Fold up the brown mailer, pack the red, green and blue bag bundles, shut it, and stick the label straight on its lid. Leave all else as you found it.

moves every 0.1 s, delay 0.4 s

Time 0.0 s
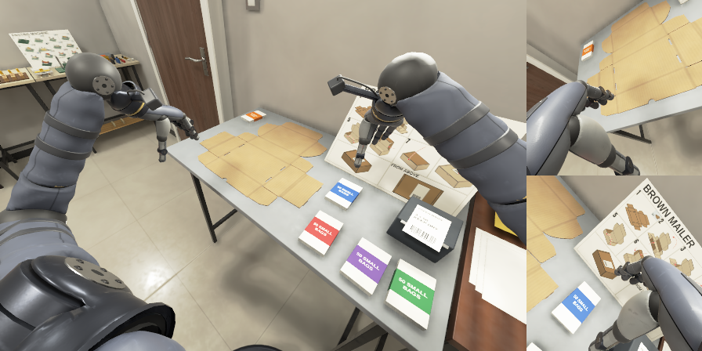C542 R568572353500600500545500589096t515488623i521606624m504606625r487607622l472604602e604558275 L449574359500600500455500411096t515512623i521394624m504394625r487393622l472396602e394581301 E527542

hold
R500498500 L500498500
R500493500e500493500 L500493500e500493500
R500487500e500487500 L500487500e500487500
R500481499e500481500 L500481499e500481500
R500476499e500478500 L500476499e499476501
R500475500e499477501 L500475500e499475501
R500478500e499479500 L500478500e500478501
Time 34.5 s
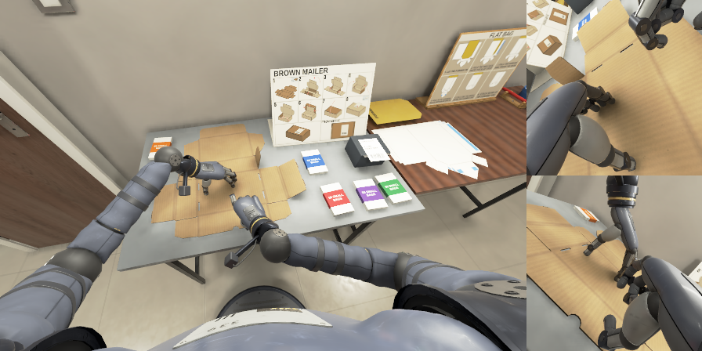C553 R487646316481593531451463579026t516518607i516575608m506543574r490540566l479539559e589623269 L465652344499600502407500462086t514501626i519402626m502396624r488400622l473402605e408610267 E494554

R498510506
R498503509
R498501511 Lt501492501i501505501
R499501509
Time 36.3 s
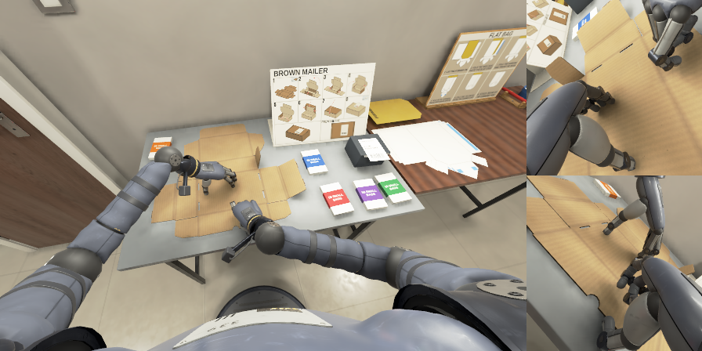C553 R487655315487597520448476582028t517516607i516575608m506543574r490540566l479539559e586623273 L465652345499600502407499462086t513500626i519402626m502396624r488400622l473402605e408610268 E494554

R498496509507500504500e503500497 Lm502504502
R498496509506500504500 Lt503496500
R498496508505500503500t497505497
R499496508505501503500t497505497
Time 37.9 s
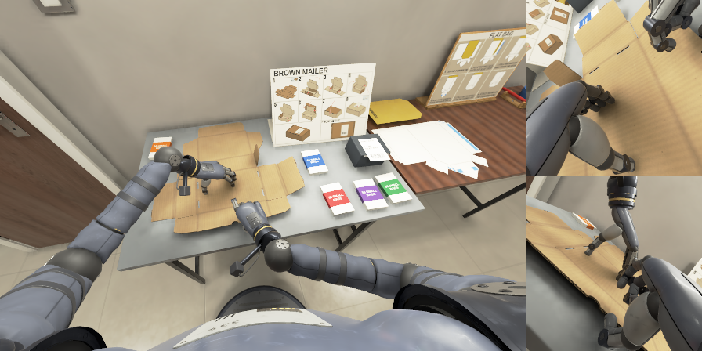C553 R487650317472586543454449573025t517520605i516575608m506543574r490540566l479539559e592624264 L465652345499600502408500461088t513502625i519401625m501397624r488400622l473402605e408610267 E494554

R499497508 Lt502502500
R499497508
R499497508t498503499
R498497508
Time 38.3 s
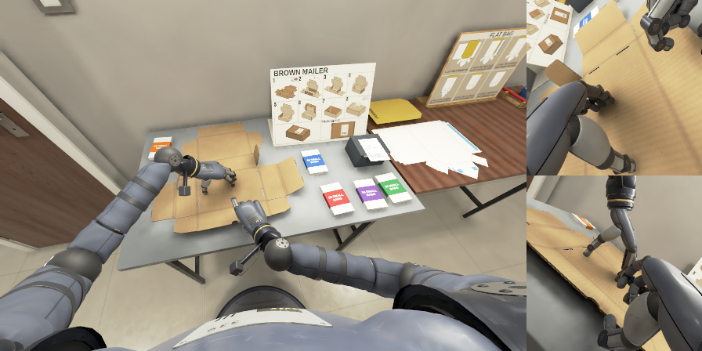C553 R487649317472586543454449573026t517518606i516575608m506543574r490540566l479539559e591624264 L465652345499600502408500461088t513503625i519401625m501397624r488400622l473402605e408610267 E494554

R498497508t498503499
R498496509
R498496509
R498496509
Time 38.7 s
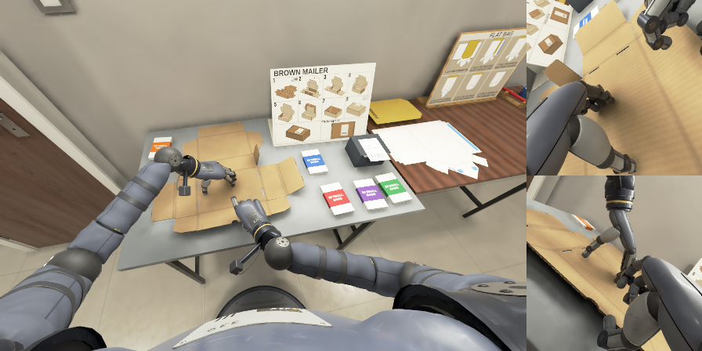C553 R487648317472586543454449573027t517518606i516575608m506543574r490540566l479539559e591623265 L465652345499600502408500461089t513503625i519401625m501397624r488400622l473402605e408610267 E494554

R498496510
R498495510
R499496510
R499498509
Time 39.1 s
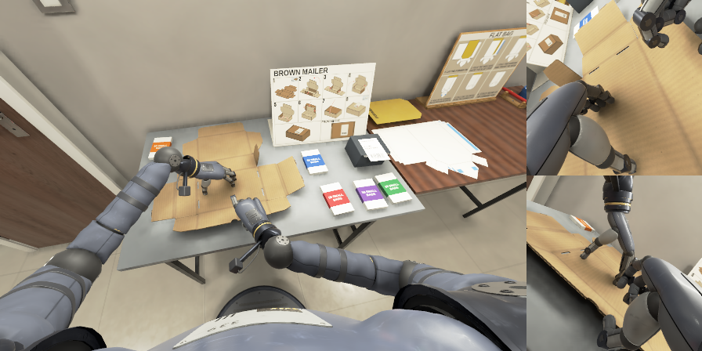C553 R487647318472586543454449573027t517518606i516575608m506543574r490540566l479539559e591623266 L465652345499600502408500461089t513504625i519401625m501397624r488400622l473402605e408610267 E494554

Rt500499501
Rt501498501
hold
hold
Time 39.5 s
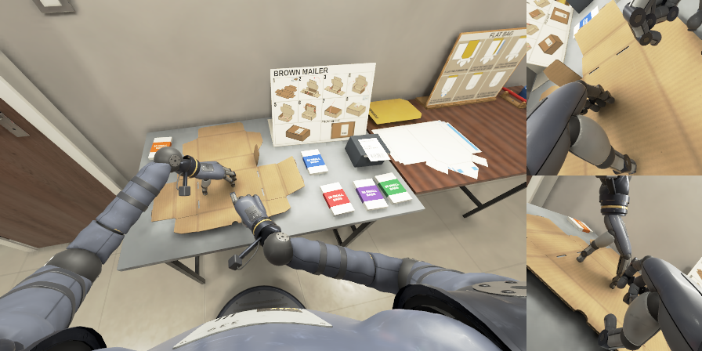C553 R487644320472586544454448572025t516520605i516575608m506543574r490540566l479539559e591623267 L465652345499600502408500461090t513504625i520401625m501397624r488400622l473402605e408610267 E494554

R500506497493500496500
R500511492487499492500e494497513
R500512490485499490500e492497516
R500513490485499490500
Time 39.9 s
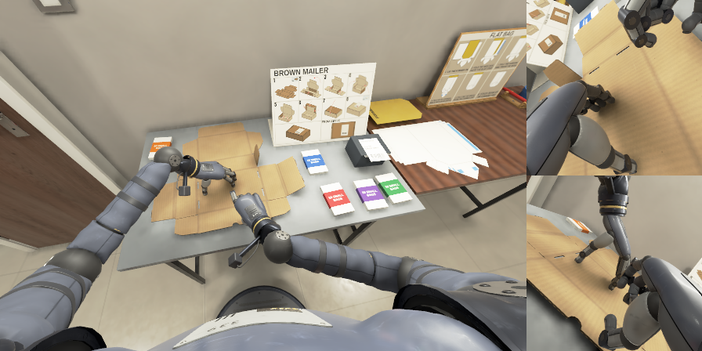C553 R486644320472585544454448572026t516519606i516575608m506543574r490540566l479539559e591623267 L465652345499600502408500462090t514504625i520401625m502397624r488400622l473402605e408610267 E494554

R499514493486499492500
R499515499488499493500
R499515503491500494500
R499513505494500496500
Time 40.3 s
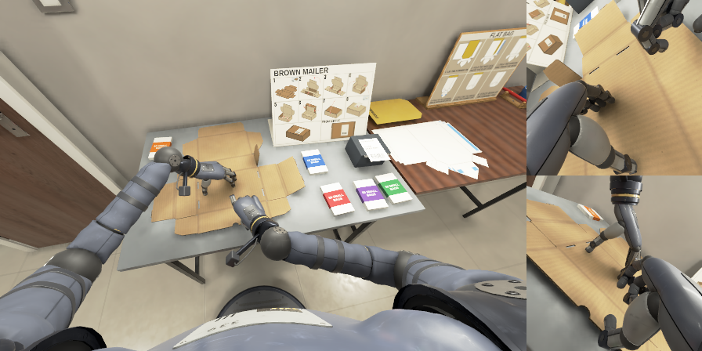C553 R487648317480593531450463578026t516519606i516575608m506543574r490540566l479539559e589622271 L465652344499600502408500462090t514504625i520401625m502397624r488400622l473402605e408610267 E494554

R499509506496500497500
R498504507497500498500
R498502507498500499500
R499503506498500499500
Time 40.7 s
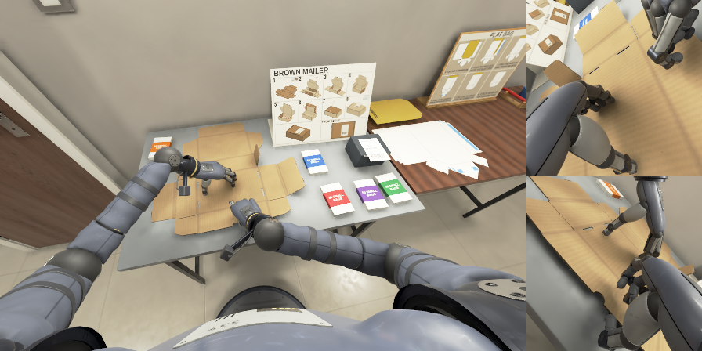C553 R487654314490598515446483582026t516519606i516575608m506543574r490540566l479539559e585622275 L465652344499600502408500462090t514504625i520401625m502397624r488400622l473402605e408610267 E494554

R500502505
R500502504
hold
Ri500501501
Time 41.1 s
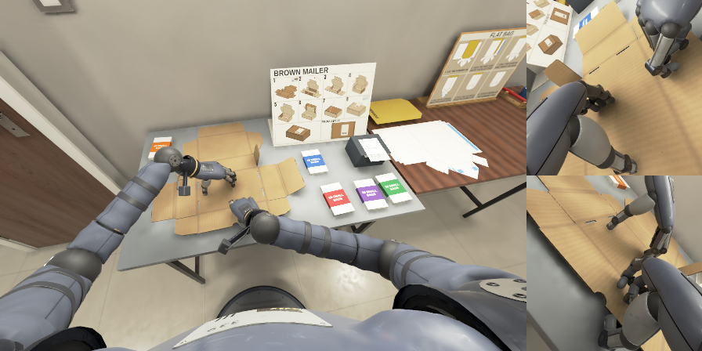C553 R487656316493599510445488583026t516519606i516575607m506543574r490540566l479539559e583622277 L465652345499600502408500462090t514504625i520401625m502397624r488400622l473402605e408610267 E494554

R500502503500500500500t499501500
R500500503504500502500i499501501
R500498504507500505500t498501500
R500496504509500507500
R500495504510500507500t498502499i500500499
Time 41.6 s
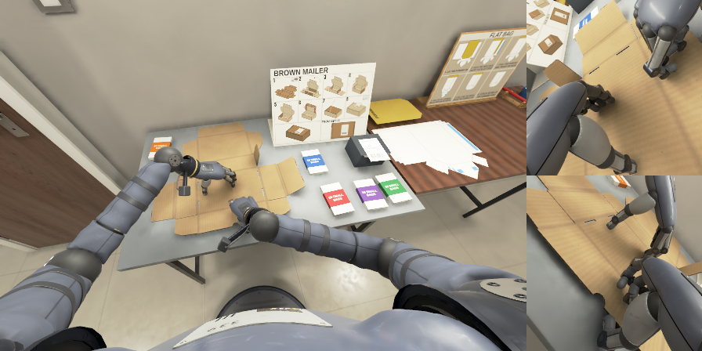C553 R486656316494599509445489583027t517518607i517575607m506543574r490540566l479539559e582621278 L465652345499600502408500462090t514504625i520401625m502397624r488400622l473402605e408610267 E494554

R500495504511500506500e510501490
R500496504511500506500e509500490
R500495504510500507500
R500495503510500507500t498502499
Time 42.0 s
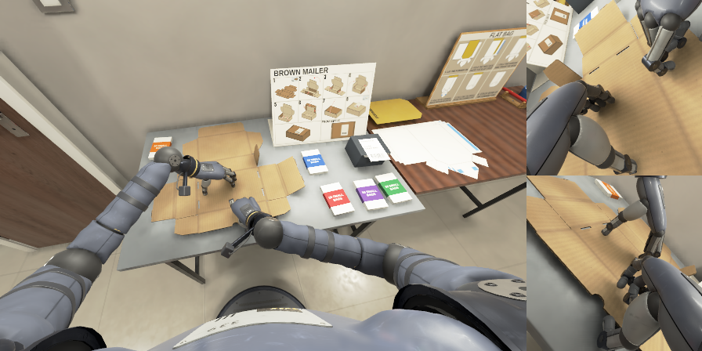C553 R486655317487597519446477581028t517517607i516576608m506543574r490540566l479539559e585622274 L465652345499600502408500462090t514504625i520401625m501397624r488400622l473402605e408610267 E494554

R500495503509500506500
R500495502508500505500
R500494503506500504500
R500495503
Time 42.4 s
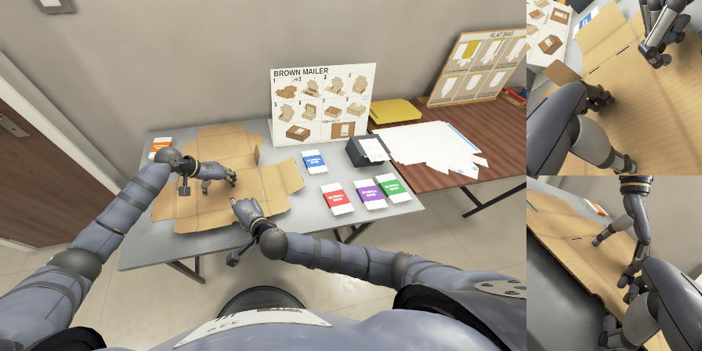C553 R486653318478592533450460577027t516518606i516576607m506543574r490540566l479539559e589623269 L465652344499600502408500462090t514504625i520401625m502397624r488400622l473402605e408610267 E494554

R500494505501500501500t500501499
R499494506
R499493506
R499493506t500501499
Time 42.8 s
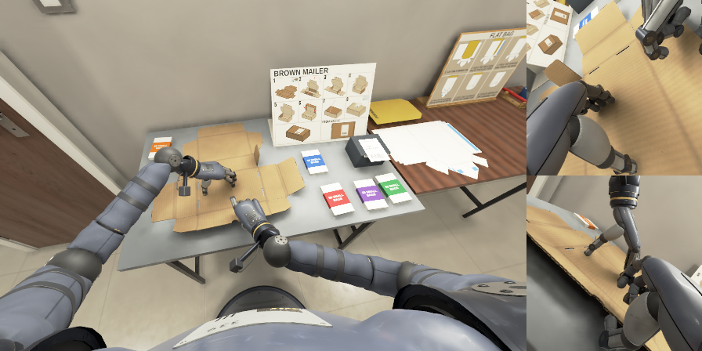C553 R486650319472586543453449572026t515519606i516576607m506543574r490540566l479539559e591624265 L465652345499600502408500462090t514504625i520401625m502397624r488400622l473402605e408610267 E494554

R499493508499502501500
R499493509498504502500
hold
Rt499501500
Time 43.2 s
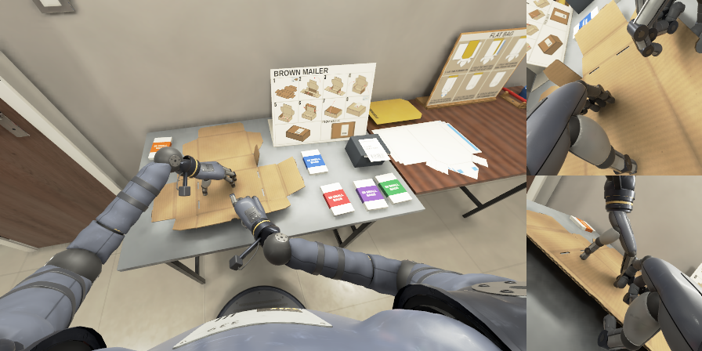C553 R486648320472585544453448571027t517518606i516576607m506543574r490540566l479539559e591624265 L465652345499600502408500462090t514504625i520401625m502397624r488400622l473402605e408610267 E494554

hold
hold
R499495511494505500500t498501499
R499491518488510500500e482501516
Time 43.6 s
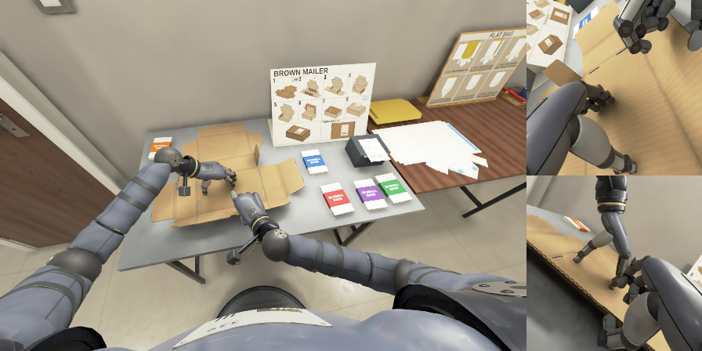C553 R486645322471585543457448574027t517518606i516576607m506543574r490540566l479539559e589624266 L465652345499600502408500462090t514504625i520401625m502397624r488400622l473402605e408610267 E494554

R498490522485513501500e478501518
R498492523485513502500
R499495524486513504500t499502500
R499497524486513504500
R499500524487514505500
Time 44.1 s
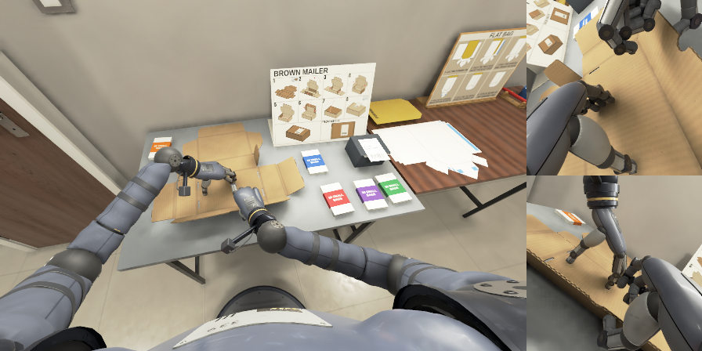C553 R485643326475589537464456582027t517518606i516576607m506543574r490540566l479539559e586624269 L465652345499600502408500462090t514504625i520401625m502397624r488400622l473402605e408610267 E494554

R500503524487514506500t498502499
R500505523488514507500
R500508522489514507500
R499511521490512506500
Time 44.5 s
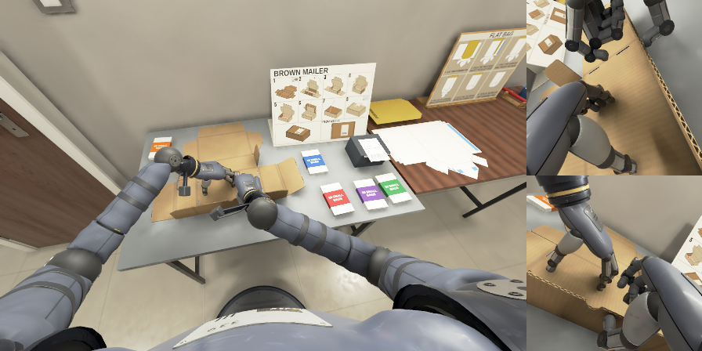C553 R485641334475594523483472595027t517518607i516576607m506543574r490540566l479539559e576625273 L465652345499600502408500462090t514504625i520401625m502397624r488400622l473402605e408610267 E494554

R498513521493509505500
R497515521496505503500e492497508
R497516518t500502499
R498512513
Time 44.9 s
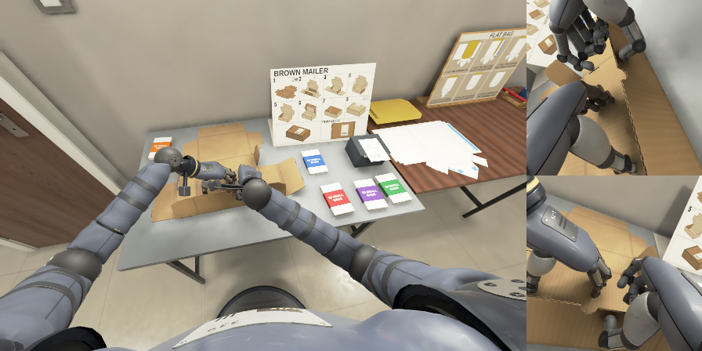C553 R485643342469594513505488599027t516518607i516576607m506543574r490540566l479539559e568625275 L465652345499600502408500462090t514504625i520401625m501397624r488400622l473402605e408610267 E494554

R499509508500500499500t502503499
R501499497501497497500
R502488483502492495500t502503499
R503482474502487493500
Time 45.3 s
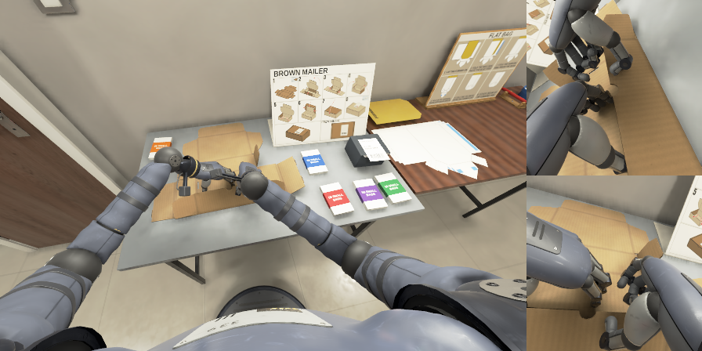C553 R483646348466593511511493599027t514517606i516576607m506543574r490540566l479539559e564625278 L465653345499600502408500461091t514504625i519400625m501396624r488400622l473402605e408610268 E494554

R503479472502484491500t502501500
R504477479501483491500t501500500
R507477487501483493500e518489516
R518485493503478495500t499498501
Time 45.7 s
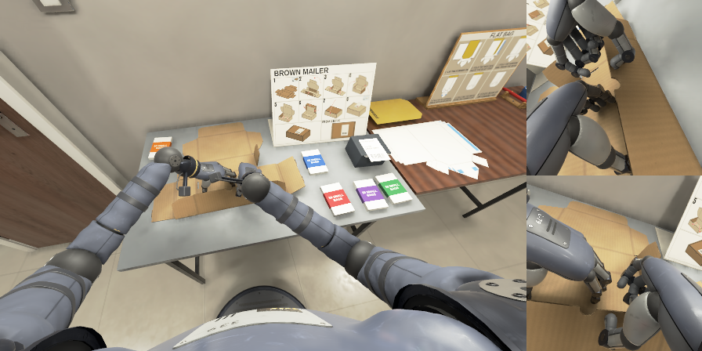C554 R484643343470595510503490599025t516520606i516576607m506543574r490540566l479539559e566624276 L465652344499600502408500462091t515505625i521401625m502397623r488400622l473402605e408610267 E494554

R530495497505473496500
R538500500506470496500
R538501500506470496500
R537501500506470496500
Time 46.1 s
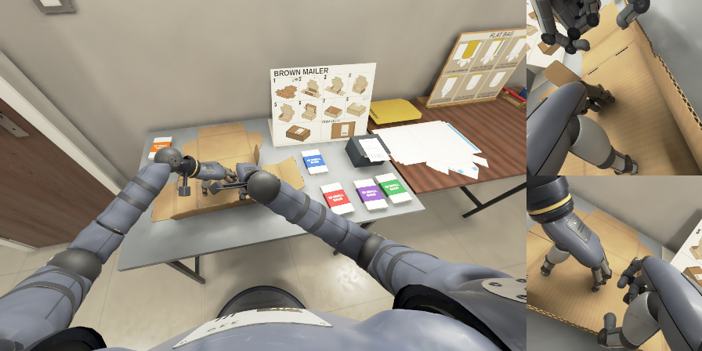C553 R488633334478597508478487597025t517520606i516576607m506543574r490540566l479539559e572622280 L465652344499600502408500462092t515505625i521400625m502397623r488400622l473402605e408610267 E494554

R536502500506470496500
R537501501506470497500
R538501501506470497500
R538501501506470496500
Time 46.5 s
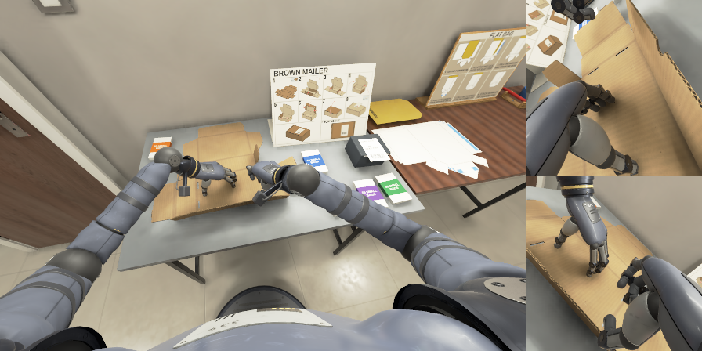C553 R503632333481598508439482577026t517519607i516576607m506543574r490540566l479539559e596613282 L465652344499600502408500462092t515505625i521401625m502397623r488400622l473402605e408610267 E494554

R537502501506471496500
R537502501506471497500
R537501501506470497500
R537500501507470496500
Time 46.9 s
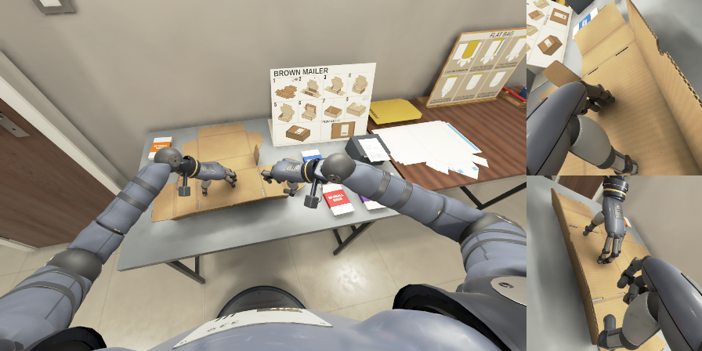C553 R519632333483598510411480542026t517518607i516576607m506543574r490540566l479539559e617596282 L465652344499600502408500462092t515505625i521401625m502397623r488400622l473402605e408610267 E494554

R534500500506472497500
R521501500503482498500
R507502501501492499500
hold
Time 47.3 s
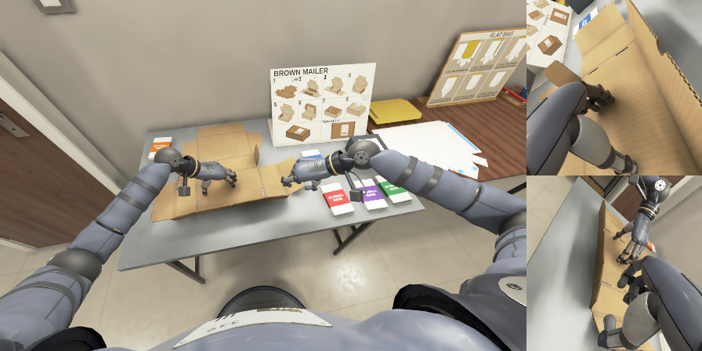C553 R535632333483598513401483499026t517518607i516576607m506543574r490540566l479539559e626583280 L465652344499600502408500462092t515505625i521401625m502397623r488400622l473402605e408610267 E494554

hold
R500501501 L499516495
R502501499500501500500 L501516494 B502500503
R504501495 L503516491496502504500 B506500508
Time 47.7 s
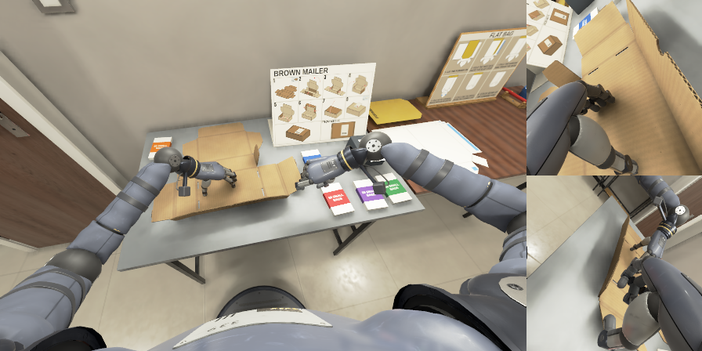C553 R542632333482597514404486477026t517518607i516576607m506543574r490540566l479539559e628581279 L465652344499600502408500462092t515505625i521401625m502397623r488400622l473402605e408610267 E494554

R504501492499501500500 L504516488 B509500513
R504501491499501500500 L504516487496502504500 B511500516
R504501491500501500500 L502516487496502504500 B511500516
R505501491500502499500 L501516490497503503500t501501500i500503501 B509500513
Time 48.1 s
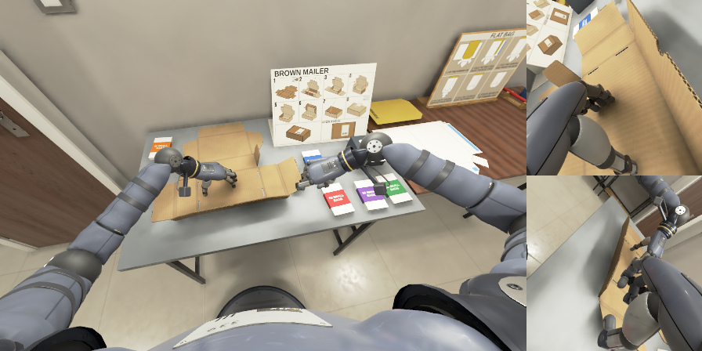C553 R543632332482597515404486477026t517518607i516576607m506543574r490540566l479539559e629581279 L466652344499600502408500462092t514505625i520400625m502397623r488400622l473402605e408610267 E494554

R505501495 L501516494t501498500i500505501m501509502
R506500497500502500500 L501516497497502503500t501494501i500507502m500511503
R506500498 L502516498497502503500t501492501i500508502
R505501499499501500500 L503516498i500507502
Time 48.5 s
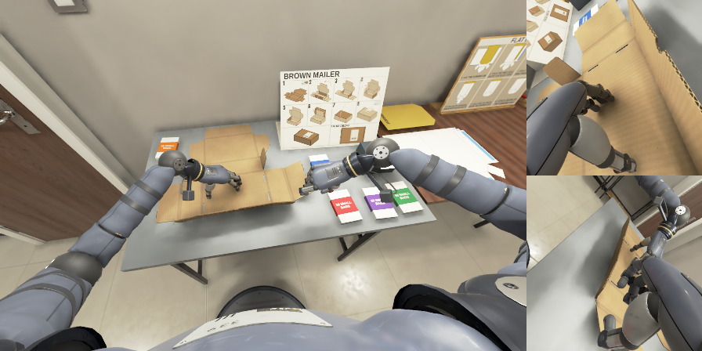C554 R545632327483597515403486479026t517518607i516576607m506543574r490540566l479539559e631579274 L469652340498600501407499464093t514503625i521398624m503390623r488400622l473402605e408611265 E494554

R503501501499501500500 L503517498497502504500t500493501i501505501
hold
Lt500496501i501501500
Lt500498500i501499500
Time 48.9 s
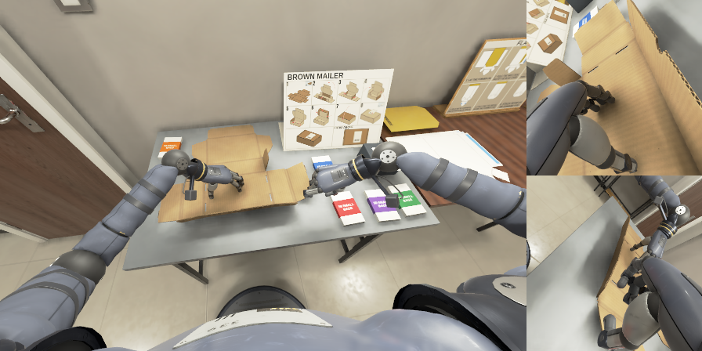C553 R548632326483597515403486481026t517518607i516576607m506543574r490540566l479539559e634576272 L471652341499600501406500467090t515503625i520402625m503394624r488400622l473402605e410611267 E494554

Lt500499500i501498500m501503501
Lt499500500
Lt500501500i501497500
Ri500501501 L500501502500500500500m501502501
Rt516509504i499510505m500500508r500500502
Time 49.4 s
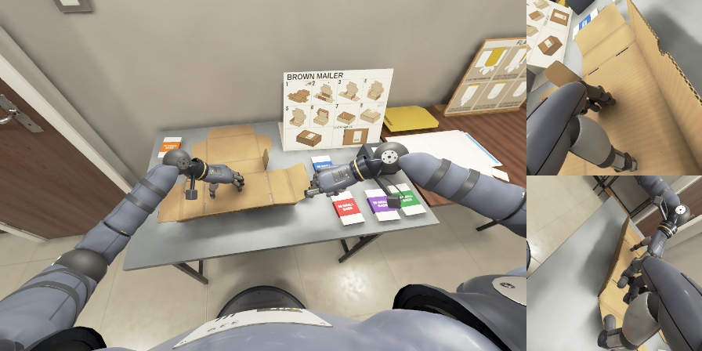C553 R549632325483597515403486482026t517518607i516576607m506543574r490540566l479539559e635575272 L472652341500600502405500467086t515502625i520405626m503397625r488400622l473402605e410611267 E494554

Rt540527501i501535507m498514535r499501520l500499507 Lm501501500
Rt550548489i504550500m497559550r496530550l496509531
Rt536561473i507550489m498602523r493583544l486546543
Rt505560465i508530487m500590496r493601510l479575523
Rt488542473i507513490r496575482l482572496
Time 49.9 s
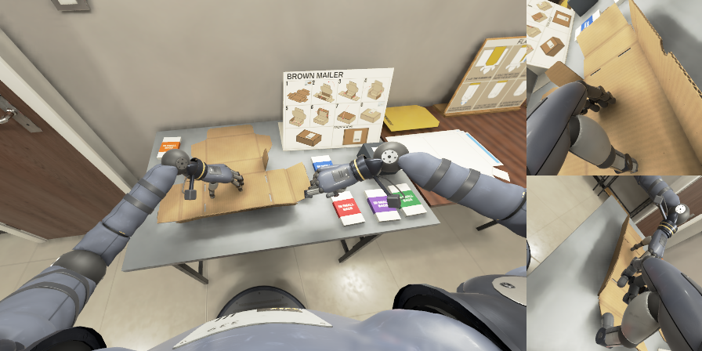C554 R549632325483598514403486482025t525522609i516582611m506543579r490540567l479539560e634575270 L472652340501600502406502467088t516504625i521402626m504399626r488400622l473402605e410611265 E494554

Rt488520487i505504495l492539485
Rt493504501i503498502m500491506r500505495l501510492
Rt495492511i502487511m500447519r502469518l503493505
Rt488484517i502480516m501403494r505416512l510453514
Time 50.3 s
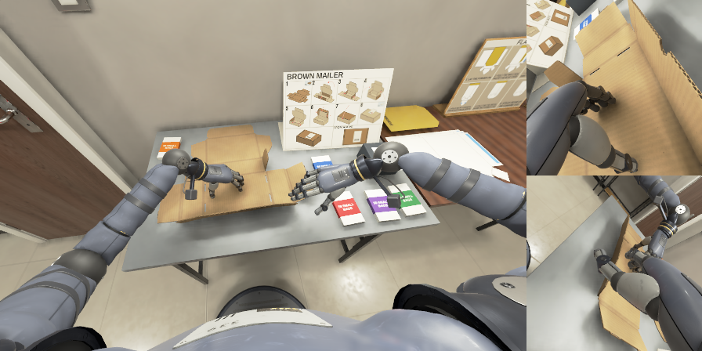C554 R549632325483598514403486482035t569590582i523638603m504642613r483628612l461595603e634575271 L472652341500600502406501467088t516503625i521402626m504399625r488400622l473402605e410611266 E494554

Rt478480516i502477515m501409453r507400470l517423489
Rt480485509i501485509m501448440r506431442l516432460
Rt485494502i501492504r503476451l513468452
Rt494497501i500495502l505496472
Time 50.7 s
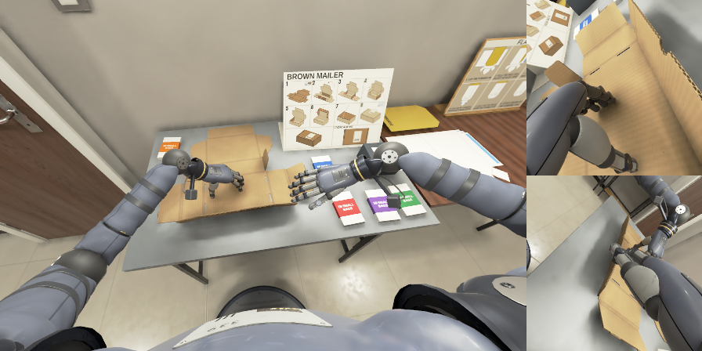C554 R549632325483598514403486482010t556598582i527632608m504614625r484625613l460613594e634575271 L472652341500600502406501467088t516503625i521402626m504398625r488400622l473402605e410611266 E494554

Rt499497501m500500495r500500494
R499504500r500501496l500500497 L500502500t500498500i500501500
R498520501t500498500 L500506500499500502500t500497500m500502500
R497535503t500499500 L500510500498500503500
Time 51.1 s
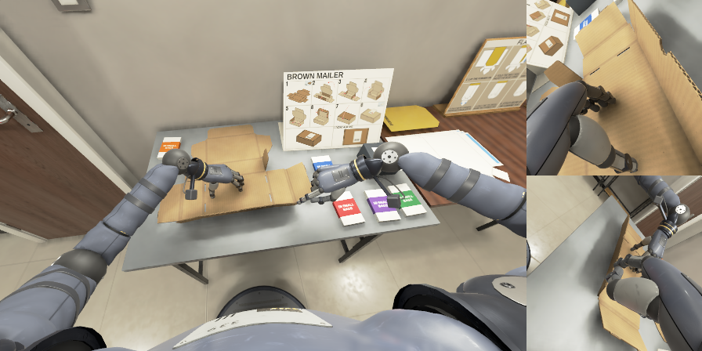C554 R549632325483598514403486482000t534581594i529613620m505540567r490537564l478537559e634575271 L472652341500600502406501467088t516503625i521402626m504398625r488400622l473402605e410611266 E494554

R495537505t499500500 L500513500497501503500t499498501
R493531508 L499516500497501504500t499500500m500501501
R492526511 L499517499497500504500t499501500i500499500m500500501
R494521514 Lt499502500
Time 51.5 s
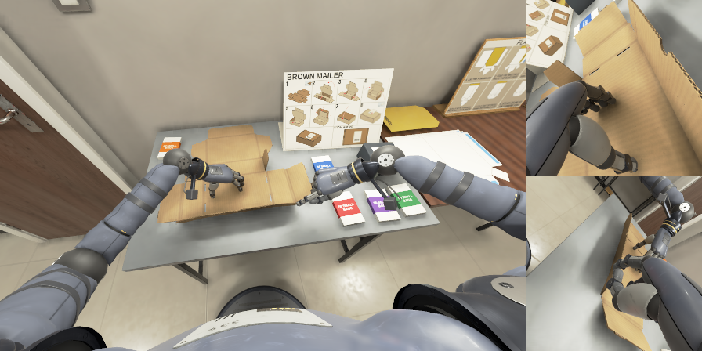C554 R548638325483598514403486482000t533578595i529610621m505540564r490538559l478537554e634577271 L472652341499600502406500467086t516502625i521403626m504399624r488400622l473402605e411611267 E494554

R497510521 Li500498500
R498498528
R494492530 Lt500500499i500498500
R489493527499500502500i500499501 Lt500495500i500501500m500501501
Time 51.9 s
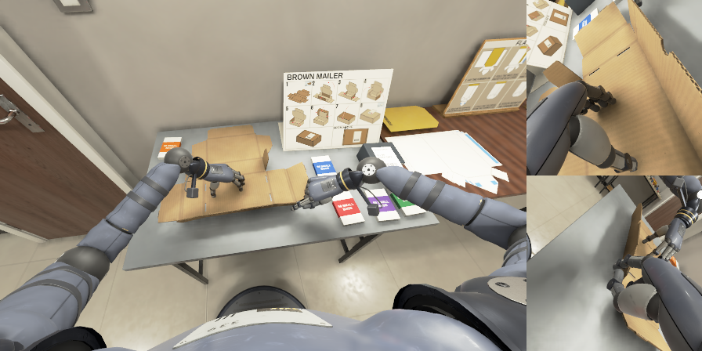C553 R545650329483597515403486482000t533578595i529610621m505540564r490538559l478537554e629585274 L473652342500600501405500468085t515502625i521404626m504400624r488400622l473402605e411611269 E494554

R484495524499500504500i499499501 Lt500492501i500503500m500502501
R479497521498500506500i499500500 Lt500493501i500502500
R475499515496499507500e481509515 Lt500496501i500501500m500501501
R473500509494499508500e481509514 Lt500498500
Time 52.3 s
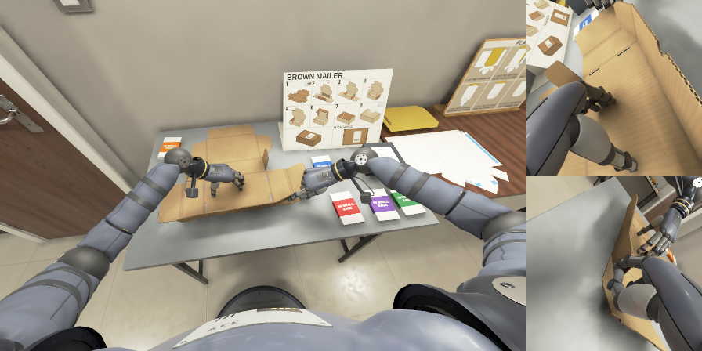C553 R543649339483597515403486482000t533578595i529610621m505540564r490538559l478537554e624589280 L473652342500600501405500468086t515503625i521404626m504400624r488400622l473402605e411611269 E494554

R472500503492499506500i499502499 Lt500499500i500499500m500500501
R472501498491498504500 Lt499500500
R473501493491498502500i499503500 Lt500501500
R475503488491498500500i499502500 Li500498500
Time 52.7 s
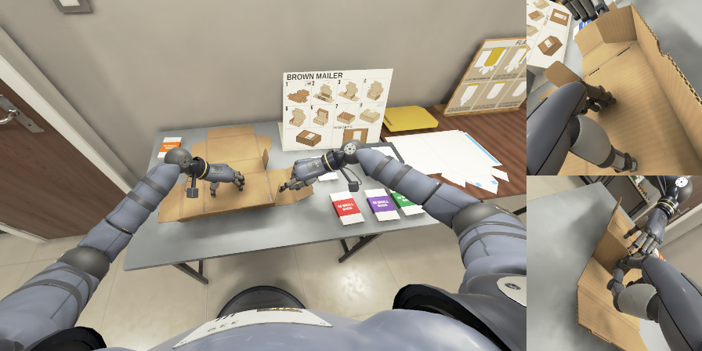C553 R534648345474596510405476482000t533578595i529608622m505540564r490538559l478537554e616593286 L473652342500600501405500468085t515502625i521404626m504400624r488400622l473402605e411611269 E494554

R479506485492498499500i500503499 Lm500499501
R482509481494498499500i501503499 Lt500501500
R487512478495498499500i501503499 Li500498499
R491512479
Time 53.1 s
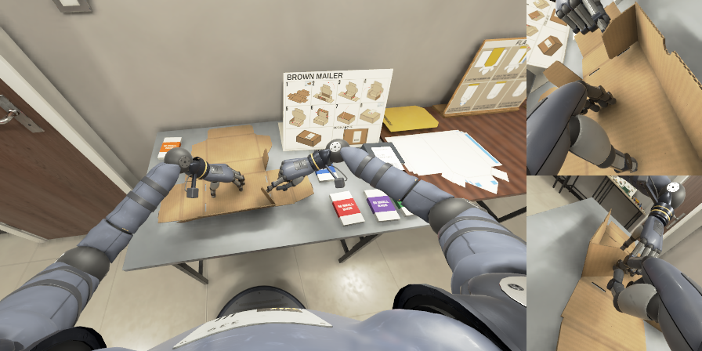C553 R522648342469595497406469483000t533578595i528609622m505540564r490538559l478537554e608597291 L473652342500600501405500468086t515503625i521404626m504400624r488400622l473402605e411611268 E494554

R496508488498500500500 Lm500500501
R501502500500500500500i501500500 Li500499500
R509495516502501500500i502499500
R515488527505502500500e507489505 Li500498500
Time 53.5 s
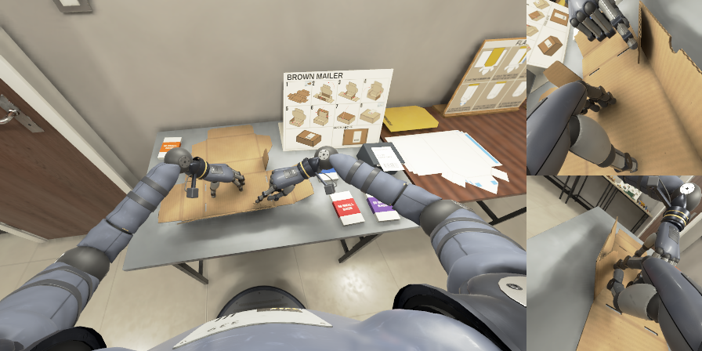C553 R515651333471595489407469482000t533578595i528612621m505540564r490538559l478537554e605600292 L473652342500600501405500468086t515503625i521403626m504400624r488400622l473402605e411611269 E494554

R514481526508503500500
R508477516509504498500i500499500
R497472500510505495500 Lt500501499
R490470486511506493500
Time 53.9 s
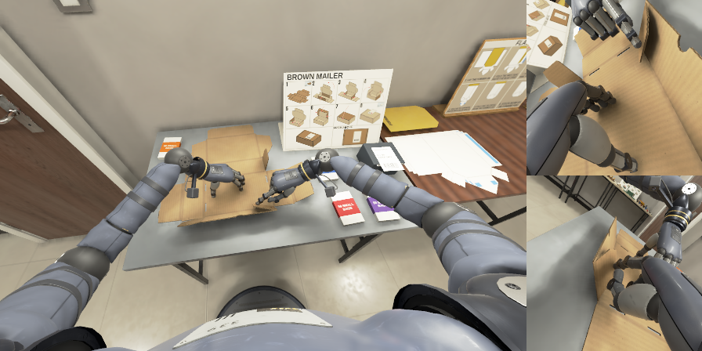C553 R517650334470595491406469483000t533578595i529612621m505540564r490538559l478537554e606600290 L473652342500600501405500468086t515503625i521403626m504400624r488400622l473402605e411611269 E494554

R489474475510506494500
R493483469508505496500
R500497464504503498500
R505510463 Lt500501500
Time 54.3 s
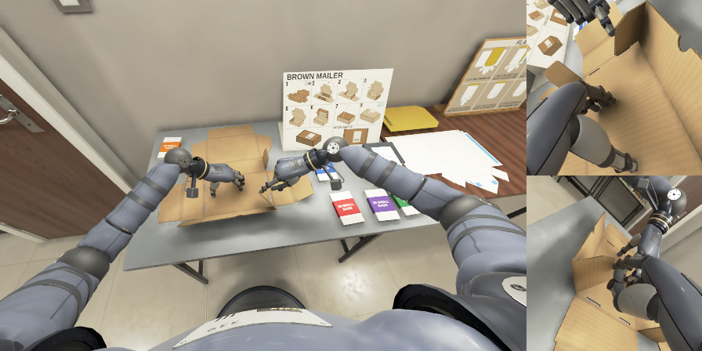C553 R519639338475597506404476485000t533578595i529610621m505540564r490538559l478537554e611594291 L473652342500600501405500468087t515503625i521403626m504400624r488400622l473402605e411611268 E494554

R506520470
R504525480
R501524495 Lm500499501
R499519509
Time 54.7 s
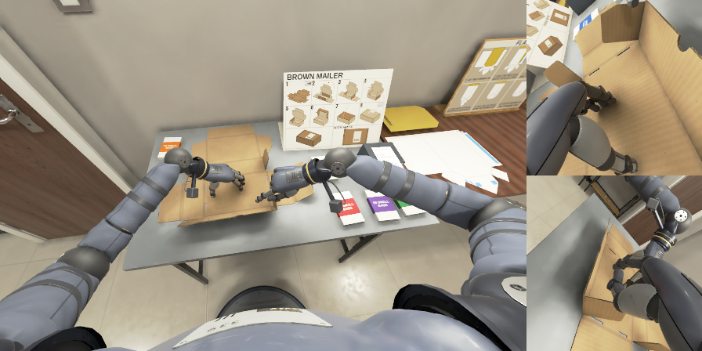C553 R517634324481597518402483489000t533578595i529610621m505540564r490538559l478537554e619589287 L473652342500600501405501468087t515503624i521403626m504399624r488400622l473402605e411611269 E494554

R496511520
R495503525e490501514
R497499523
R498498518i499499500
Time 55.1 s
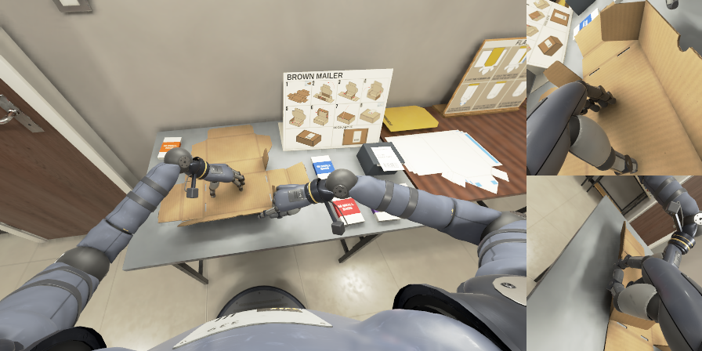C553 R519643317481597517402482489000t533578595i529610621m505540564r490538559l478537554e622591281 L473652342500600501405500468087t515504625i521403626m504399624r488400622l473402605e411611269 E494554

R498498515
R498497513i499499501
R500492504i499499501
R501485496
